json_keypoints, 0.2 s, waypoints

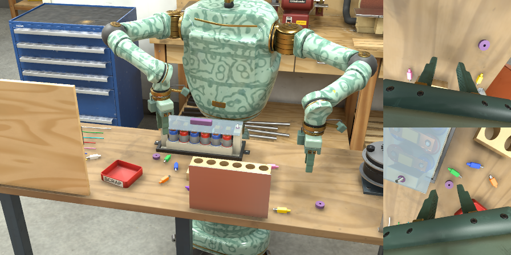R 485 -79 122, 0 0 -100, 65 76 0, 40. L 468 435 97, -1 0 -100, 97 26 -1, 40. Base. Camera 1737 624 917, -79 -37 -49, -42 91 -1
{"right": {"points": [485.3, -78.8, 242.1, 465.2, -101.0, 122.1, 504.3, -56.0, 122.0]}, "left": {"points": [469.7, 435.1, 216.8, 497.3, 442.3, 96.5, 439.4, 426.8, 97.2]}, "base": [0.0, 0.0, 0.000]}

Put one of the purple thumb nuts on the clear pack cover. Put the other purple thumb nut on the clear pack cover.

{"right": {"points": [504.6, -97.3, 196.5, 488.3, -121.5, 76.4, 521.6, -72.0, 76.7]}, "left": {"points": [498.5, 462.4, 197.2, 520.8, 481.9, 77.1, 476.2, 441.7, 77.3]}, "base": [0.0, 0.1, 0.000]}
